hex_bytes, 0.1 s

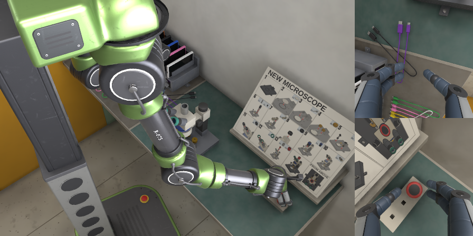R 397 1184 590, 44 90 -3, -6 0 -100, 51, tips 0 -35 145, 12 34 147, -12 34 147. L -99 1165 1078, 12 98 14, -65 18 -74, 38, tips 0 28 146, 12 -27 146, -12 -27 147. Base. Camera 1991, 0 78 63, 100 0 0

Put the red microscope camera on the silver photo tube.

7E57F98227F980080D984800800800800800800800800800800800800800800800B2E800800800800800800800800800800800800
